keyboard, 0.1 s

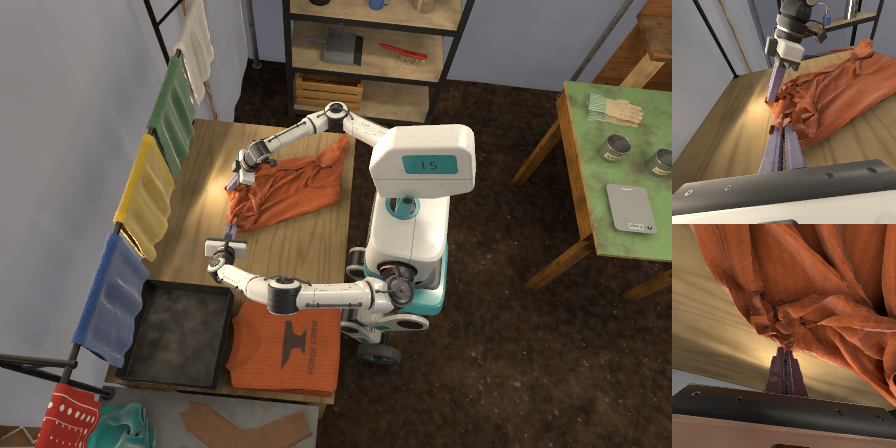R -318 1475 901, -50 86 -2, 11 4 -99, 3. L -286 1430 718, -2 50 87, 100 9 -3, 5. Base. Camera 2304, 5 89 45, 100 -6 0

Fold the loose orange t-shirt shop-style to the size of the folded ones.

R> d1 r8 w2 x1 L> z2
